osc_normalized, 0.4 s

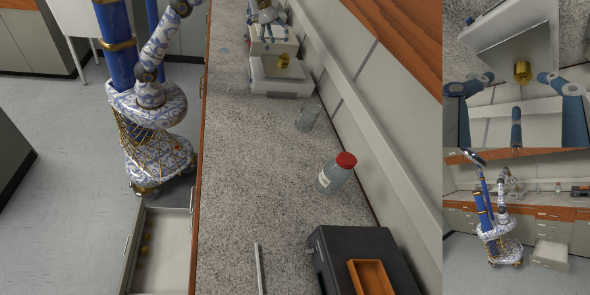R 436 466 931, 48 18 -86, 11 96 26, 82, tips 0 -50 147, 42 24 147, -42 25 147. Camera 987 -502 1402, -42 51 -75, 71 70 8

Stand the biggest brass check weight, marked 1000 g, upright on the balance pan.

[-0.104, -0.204, 0.133, 0.000, 0.000, 0.000, -0.19, 0.000, 0.008, -0.004, 0.000, 0.000, 0.000, 0.000, 0.000, 0.000]
